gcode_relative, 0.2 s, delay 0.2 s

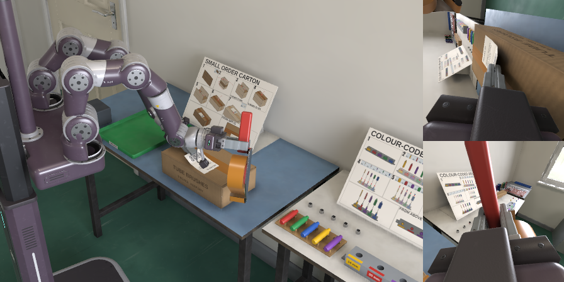R 504 -440 1080, 69 -72 -1, -67 -64 38, 26. L 482 -133 886, 21 -85 -48, -11 46 -88, 0. Base. Camera -345 -1601 2014, 45 71 -54, 85 -53 0

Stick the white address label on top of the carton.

T1 G91 G1 X0.0 Y0.0 Z0.0 A0.0 B0.0 C0.0 S0.0
T2 G91 G1 X0.0 Y0.0 Z0.0 A0.0 B0.0 C0.0 S0.0
